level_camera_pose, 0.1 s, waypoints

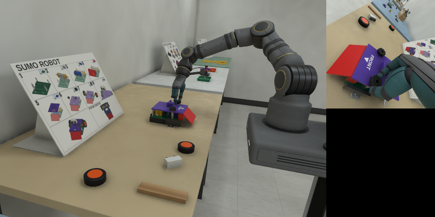R 79 298 1001, 0 100 1, -54 1 -84, 11, tips 12 22 104, 13 54 105, 6 36 59. Base. Camera 378, 2 32 95, 100 -5 0
R520574500500600501446501416011t500500500i500500500m500500500 B500500500

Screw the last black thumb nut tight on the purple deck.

R520574500500600501401500486000t504526490i505475489m500500496
